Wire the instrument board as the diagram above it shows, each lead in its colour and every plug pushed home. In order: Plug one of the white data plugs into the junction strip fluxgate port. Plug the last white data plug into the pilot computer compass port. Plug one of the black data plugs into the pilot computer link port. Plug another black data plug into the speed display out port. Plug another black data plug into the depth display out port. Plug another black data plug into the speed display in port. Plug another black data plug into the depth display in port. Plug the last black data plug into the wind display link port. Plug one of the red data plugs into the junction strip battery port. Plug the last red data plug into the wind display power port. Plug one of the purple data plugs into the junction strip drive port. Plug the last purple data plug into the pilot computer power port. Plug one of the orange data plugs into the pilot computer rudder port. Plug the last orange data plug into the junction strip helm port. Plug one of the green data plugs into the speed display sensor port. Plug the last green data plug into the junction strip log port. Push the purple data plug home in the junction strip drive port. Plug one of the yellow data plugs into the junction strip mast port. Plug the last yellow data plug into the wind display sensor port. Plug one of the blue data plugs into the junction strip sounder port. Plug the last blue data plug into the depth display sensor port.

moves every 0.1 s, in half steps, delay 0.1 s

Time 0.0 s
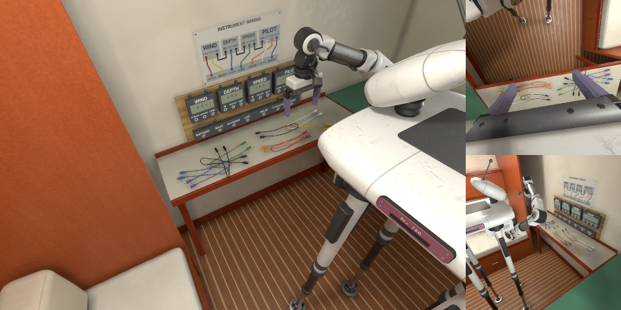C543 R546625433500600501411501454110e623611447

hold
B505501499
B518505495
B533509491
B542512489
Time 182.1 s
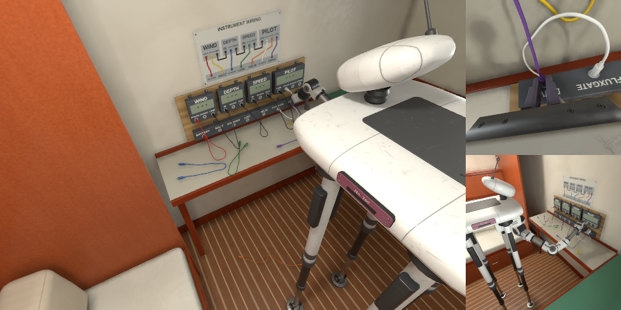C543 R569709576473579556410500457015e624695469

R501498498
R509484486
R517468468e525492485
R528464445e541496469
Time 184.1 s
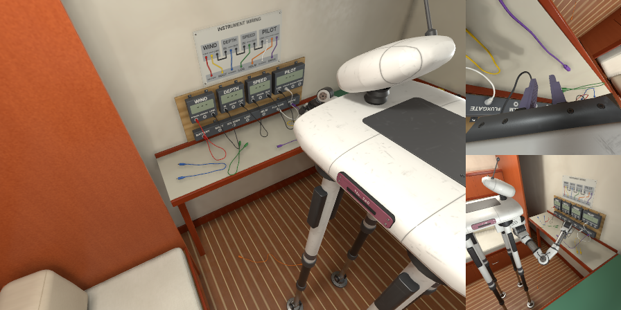C543 R559706513446584505492501400024e639703449

R436524452501438494500
R448536465500458496500
R464542479501482498500
R483528490500496500500
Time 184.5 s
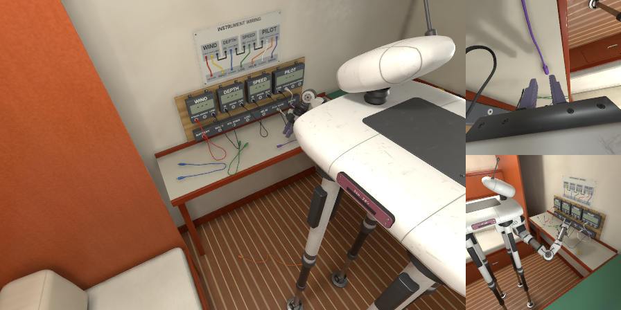C543 R545711503453587483535500406024e632702458

R495510497
hold
hold
R493516497
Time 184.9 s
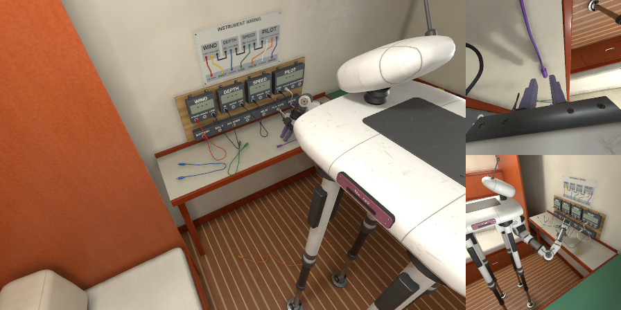C543 R543715502454587482536500407024e631704458

R486530491500502500500e498514490
R483534490e498516490
R485528491
R486526493
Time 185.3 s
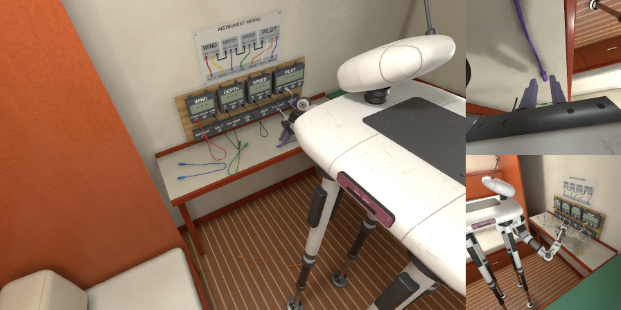C543 R541720501453587482536500407024e630706457

R488522497
R495512497
hold
hold
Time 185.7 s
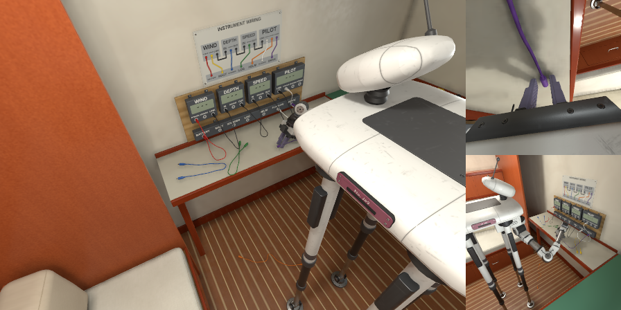C543 R539724500453587482536500407024e629709456

R500500500500500500475
hold
hold
hold
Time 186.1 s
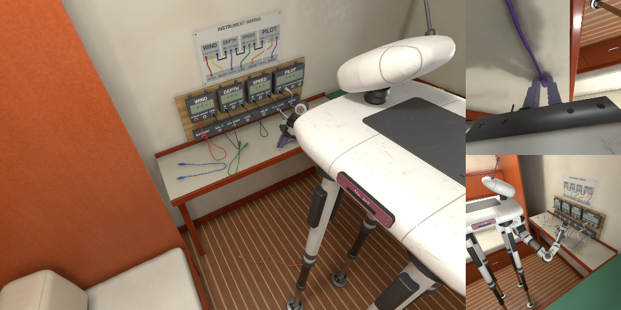C543 R539724500453587482535500406012e629709456

hold
hold
R500476500
R501450503
R507430510500506500500
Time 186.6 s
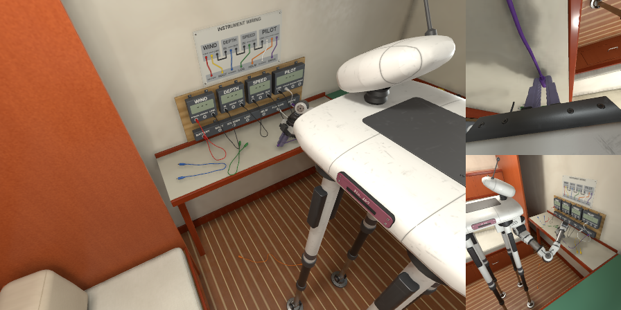C543 R539721500453587482536500407011e629708457

R514422522500516500500e510454520
R530422545500532500500e518450513
R546428568500548500500e522454504
R558436580499556502500e527460495
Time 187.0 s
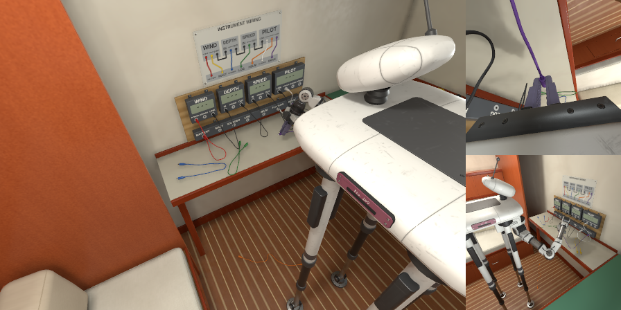C543 R543705506451587491519500402011e631699461

R565444583500558500500e526462492
R572454587500558500500e524464491
R576464587501558498500e522468490
R578470587503556499500e519470491
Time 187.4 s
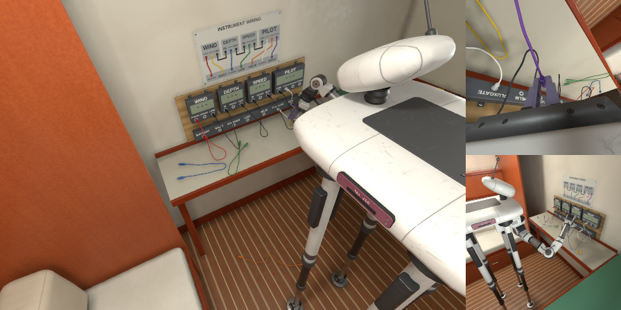C543 R557694524451587511477499403011e636691460

R578472587503556499500e512470497
R577472591500556500500e507466503
R570470595500558500500e498462514
R562468600501558498500e488456525
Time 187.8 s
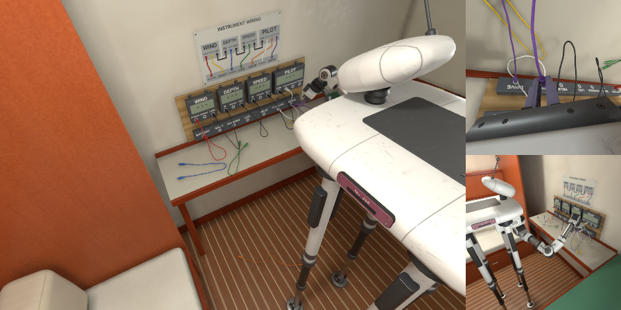C543 R574688543460587530440499420011e639684459

R551468603501558498500e480448533
R536470603501552498500
R520476598501542498500
R500488580501526498500
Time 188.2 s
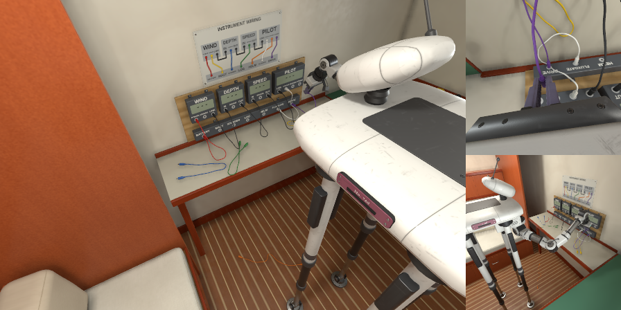C543 R584681564474587543414499449011e635674466

R485498559503512499500
R487502533
R492502512
hold
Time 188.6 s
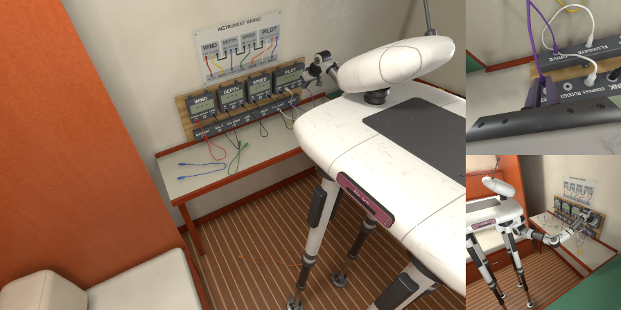C543 R582680575478586545410500457011e627669473

hold
hold
hold
hold
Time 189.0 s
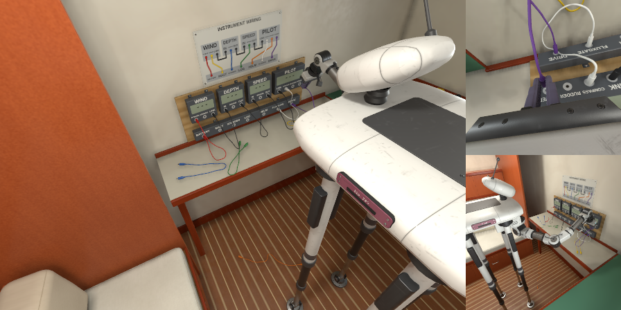C543 R582680575478586546410500457011e627669473

hold
R496498509
R491498520
R489498524502500501500
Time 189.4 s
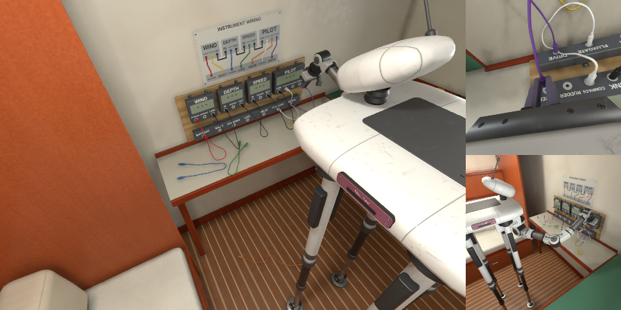C543 R582680576478586546410500457011e626669474

R490500522
R492502518
R491502520
R488504525e488488507
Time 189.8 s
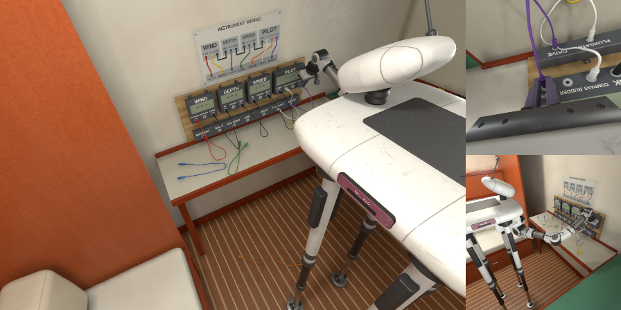C543 R580680579478587545410500457011e622668477

R487506527504502500500e487490509
R489508524
R491508520
hold
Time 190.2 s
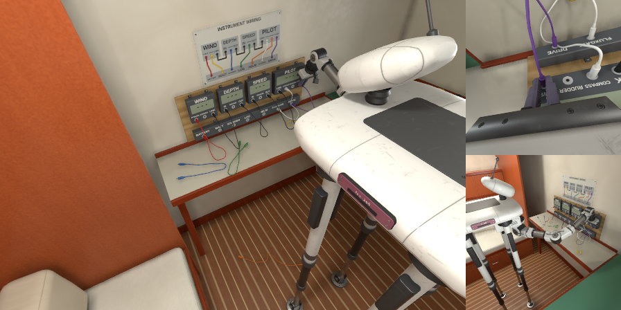C543 R579679581479587544410500457011e621665478

hold
R493506514
R496504509
R497502505
R499500502504500502514
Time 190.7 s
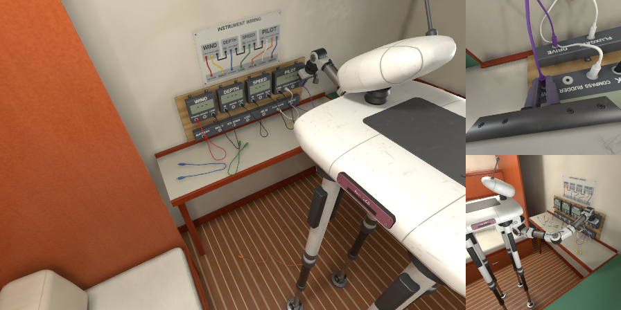C543 R579679581479587545410500457011e621666478

R500500500
hold
hold
hold
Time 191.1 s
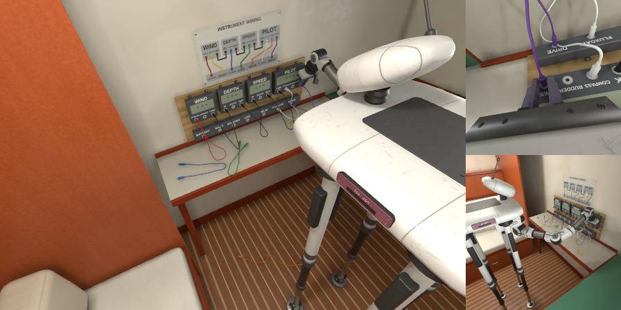C543 R579679581478586546410500457024e622666477

hold
R501498498
R506482487
R511466468
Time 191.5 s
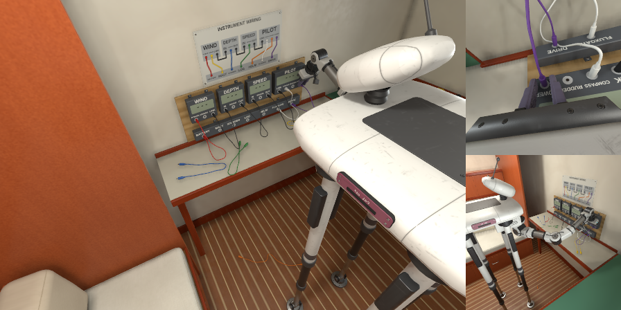C543 R579679580478586546410500457025e622666477

R514470438498500499500
R516488415495500497500e555508457
R512510399492500498500
R508524393492500498500
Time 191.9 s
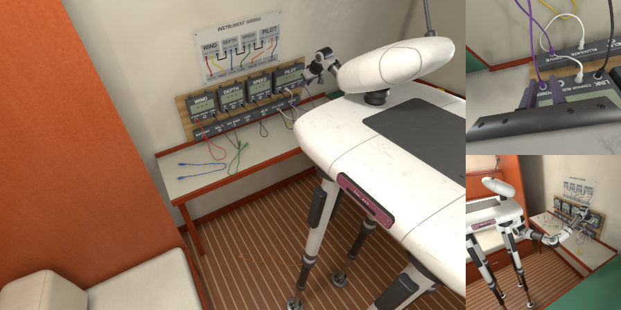C543 R582674566480587545410501457025e630667471

R500532392493498497500
R495536394493498497500e544532448
R487540395490500498500
R486542394490500498500
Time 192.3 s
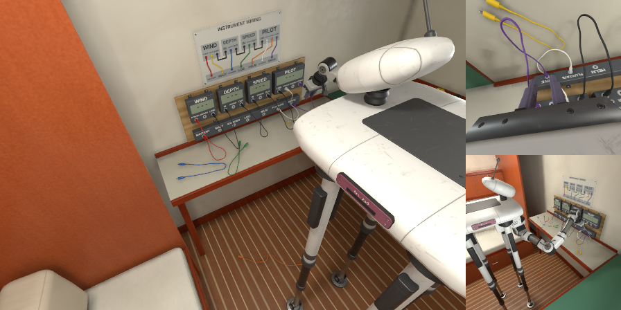C543 R582681544481589541410501457025e640674460

R484542393490498498500e527534455
R487540395493498497500e537504444
R493538393493500497500e540498437
R498534395490500498500e530508446
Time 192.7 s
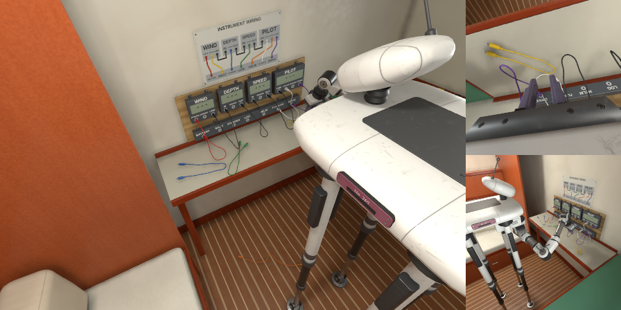C543 R579690522484592536410501457025e648679449

R505522414e522514453
R510512436e521498455
R510504465e514490469
R503502488e505492489
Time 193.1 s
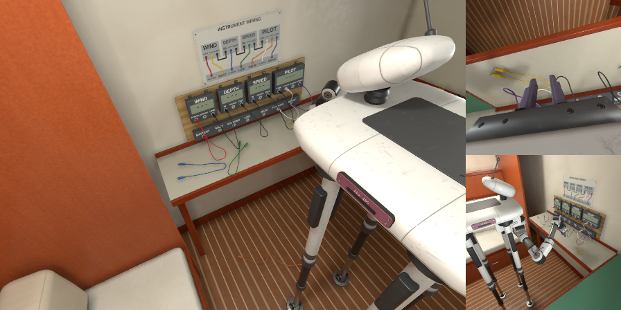C543 R581694505485593533410500457025e654680438

hold
hold
B499500500
B492500500
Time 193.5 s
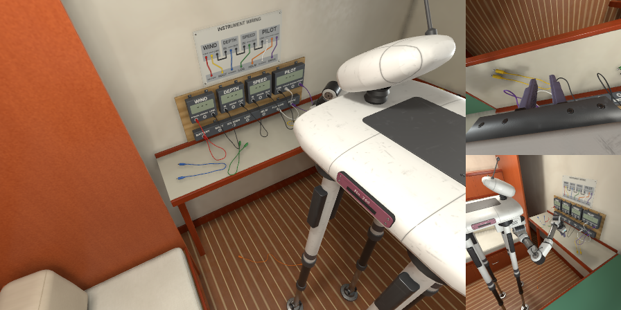C543 R581694505484593533410500457025e654680437

B479500500
R502498496 B465500500
B452500500
B444500500
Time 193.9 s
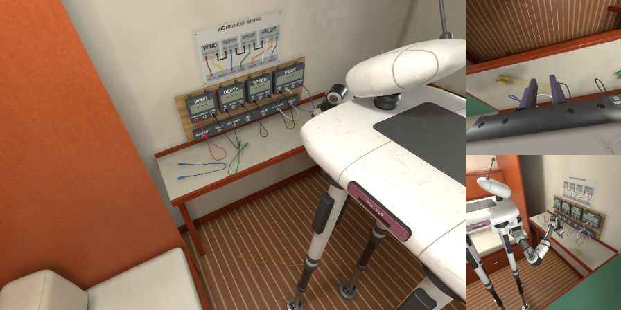C543 R585694495484593532410500457025e658680430

B439500500
B439500500
B443500500
B451500500
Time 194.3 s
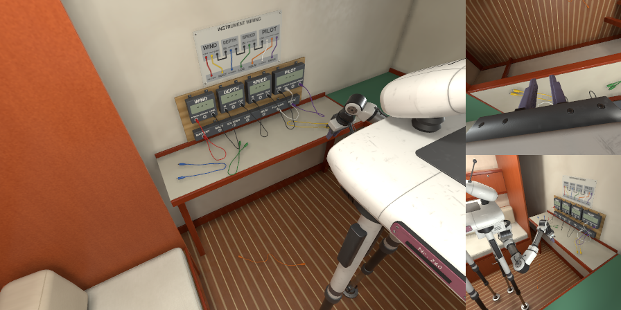C543 R596694472484593533410500457025e668680407

B462500500
B476500500
B490500500
hold
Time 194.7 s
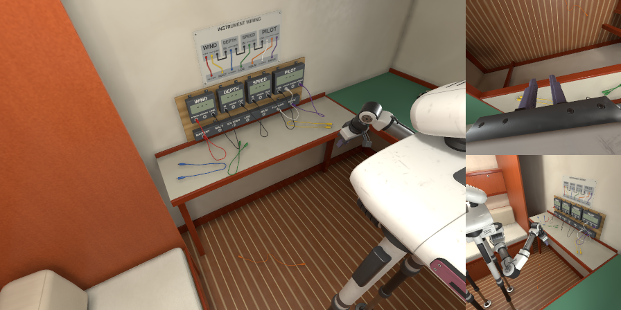C543 R602693459484593533410500457025e675680391

hold
hold
hold
hold
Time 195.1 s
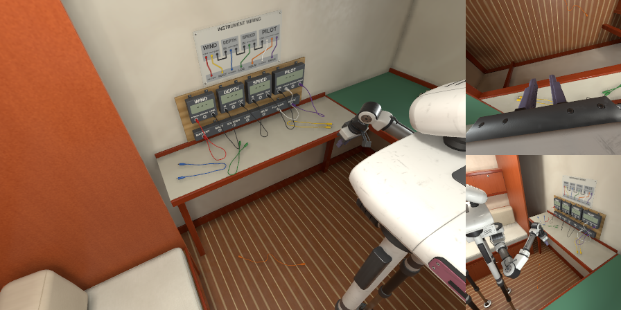C543 R602694459484593533410500457025e675680391

hold
E500506
E500518
E500528
E500527
hold
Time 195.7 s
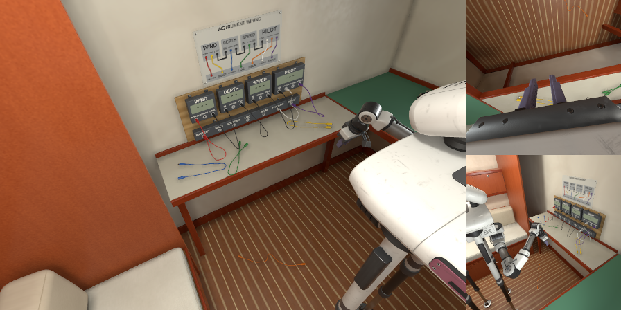C543 R602694459484593533410500457025e676680391

hold
hold
hold
hold
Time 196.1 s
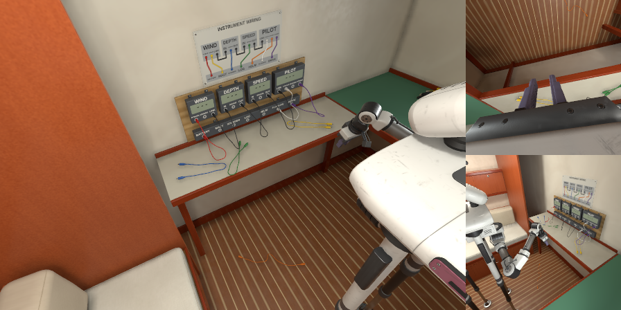C543 R602694459484593533410500457025e676680391

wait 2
R500504500
R500510500e500510500
R500520500e500520500
R500528500e500530500
R500536500e500536500
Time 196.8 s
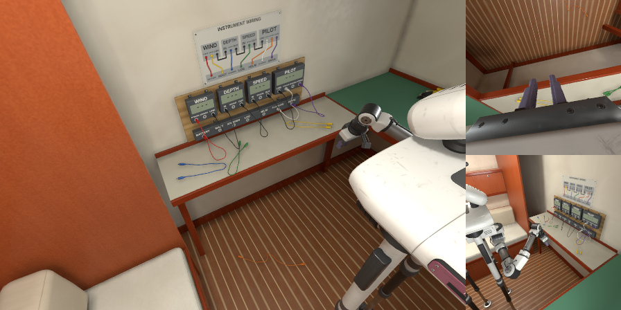C543 R602696459484593533410500457025e676682391

R500544500e500542500
R500552500e501550498
R500552500e499552497
R500542500e500540500
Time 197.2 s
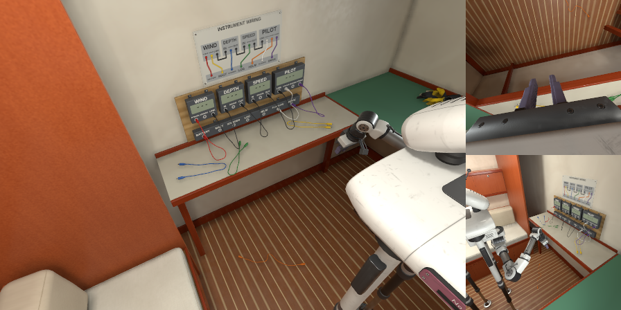C543 R602705459484593533410500457025e676691391

R500540500e500538500
R500542500e500542500
R500540500e500542500
R500540500e500540500
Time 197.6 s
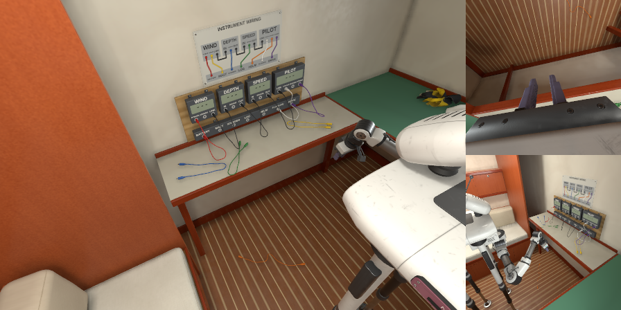C543 R602715459484593533410500457025e676700390

R500540500e500540500
R500540500e500540500
R500538500e500538500
R500538500e500538500
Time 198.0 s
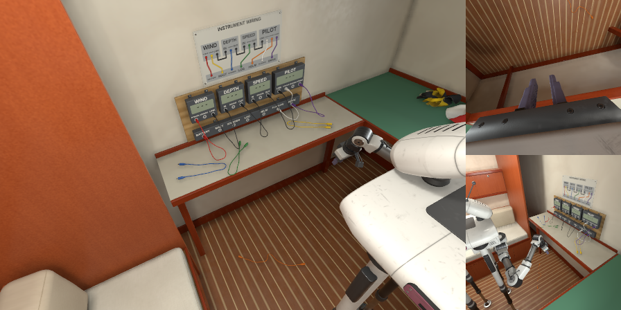C543 R602723459484593533410500457025e676709390

R500538500e500538500
R500538500e500538500
R500534500e499536502
R500534500e499536502
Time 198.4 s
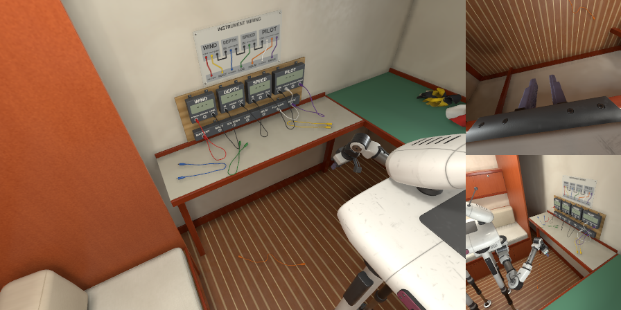C543 R602732459484593533410500457025e675717390

R500536500e500536500
R500536500e500536500
R500538500e500536500
R500540500e500538500
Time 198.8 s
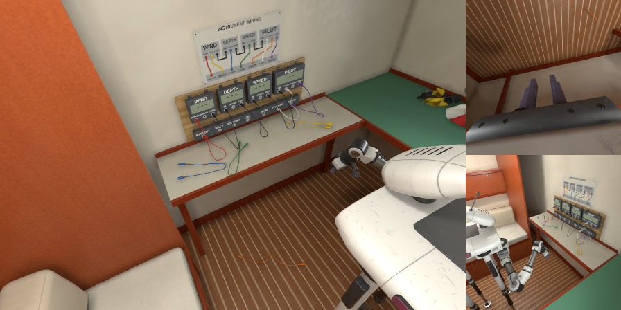C543 R602739459484593533410500457025e675725391

R500540500e500540500
R500538500e500538500
R500538500e500538500
R500538500e500538500
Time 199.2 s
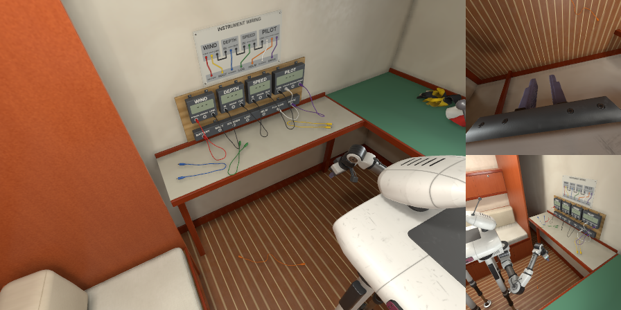C543 R602747459484593533410500457025e676733391

R500538500e500538500
R500536500e500536500
R500532500e499534502
R500524500e500528504
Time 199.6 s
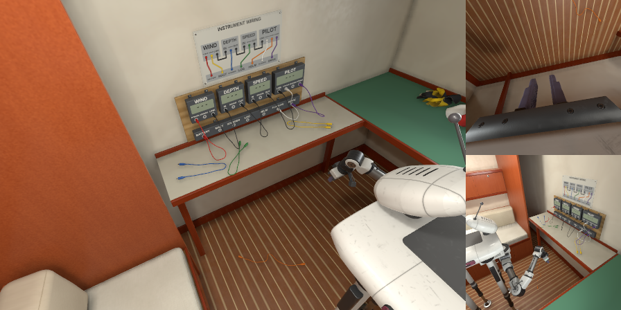C543 R602755459484593533410500457025e676741390

R500516500e501518503
hold
hold
hold
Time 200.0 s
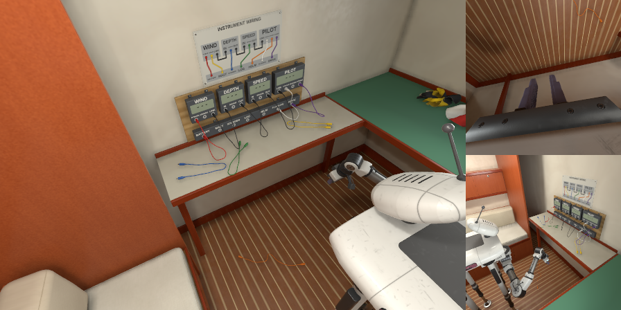C543 R602759459484593532410500457025e676745391

hold
hold
R500502500
R500508500e500508500
R500520500e499520502
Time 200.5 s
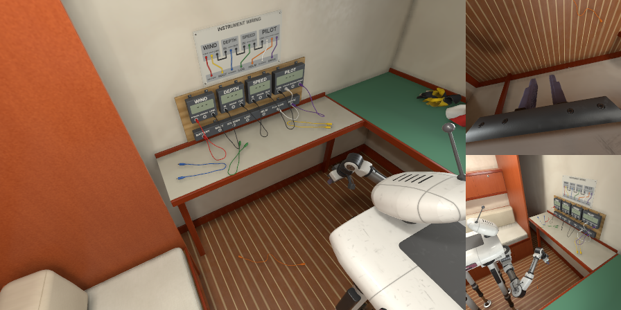C543 R602759459484593533410500457025e676745391

R500532500e499532502
R500542500e500542500
R500550500e500550500
R500560500e499556497
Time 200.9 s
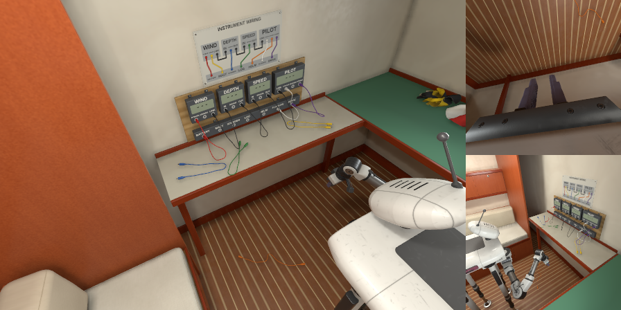C543 R602767459484593532410500457025e676751391

R500554500e499552497
R500542500e500542500
R498542499e500542500
R498542499e500542500
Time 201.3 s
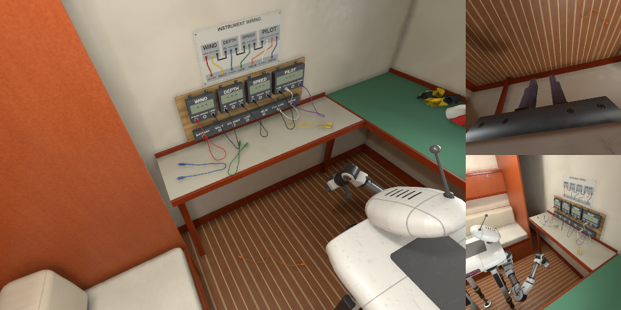C543 R602777459484593533410500457025e676762391

R500538500e500538500
R500536500e500536500
R500536500e500536500
R500536500e500536500
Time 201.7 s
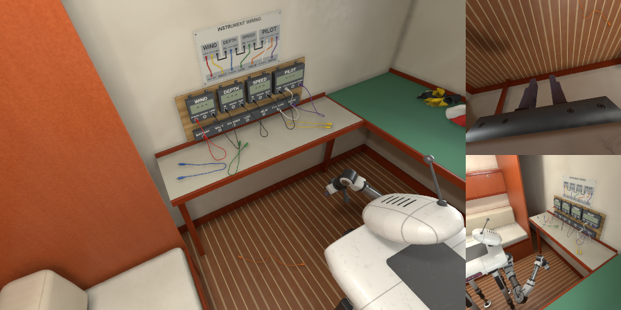C543 R602786459484593533410500457025e675770391

R500536500e500536500
R500536500e500536500
R500536500e500536500
R500536500e500536500
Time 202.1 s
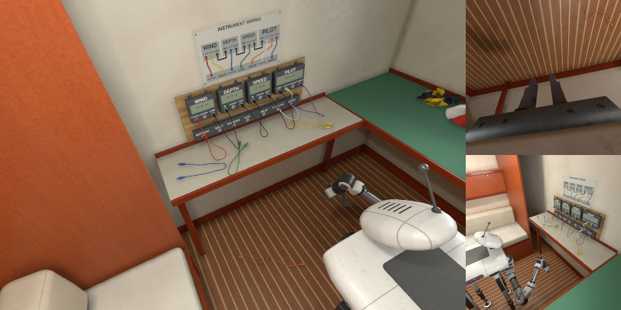C543 R602793459484593533410500457025e675778391

R500534500e500534500
R500532500e500532500
R500526500e501528503
R500516500e500520504
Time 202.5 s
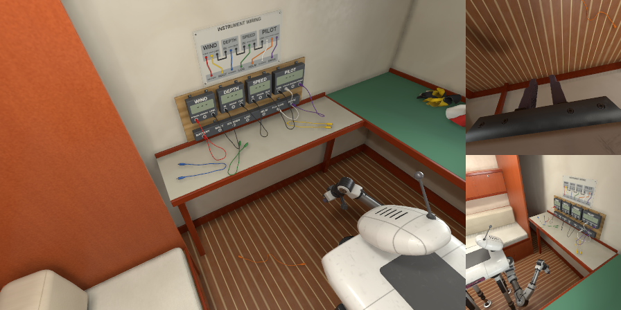C543 R602800459484593533410500457025e675785391

hold
hold
hold
hold
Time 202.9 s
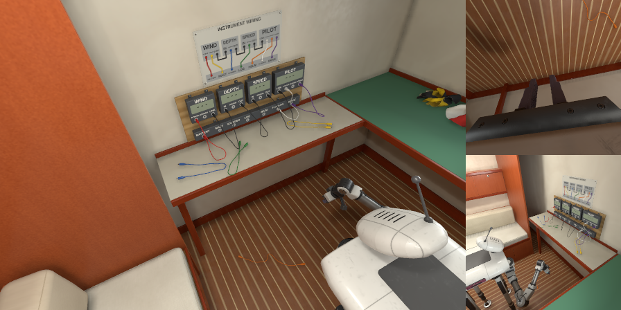C543 R602801459484593533410500457025e676787391

hold
R480518495500496500500
R460536492500494500500
R437552488500490500500
R424562484500488500500e478528532
